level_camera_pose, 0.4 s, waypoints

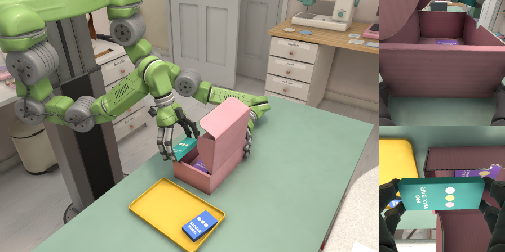R -43 595 750, 28 94 -21, 60 0 80, 104, tips 19 -61 147, 18 59 147, -18 60 147, -18 -61 147. L 113 679 863, -60 18 -78, -79 -1 61, 126, tips 19 80 140, 18 -78 141, -18 -77 143, -18 80 141. Base. Camera 1517, -2 57 82, 100 3 0
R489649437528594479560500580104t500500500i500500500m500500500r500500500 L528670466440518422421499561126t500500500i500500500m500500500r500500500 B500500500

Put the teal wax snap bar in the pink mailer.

R510659448514599490560500580090t500518501i500471501m500471501r500529501 L529670466439518423421499562126t500490504i500519506m500545507r500451509
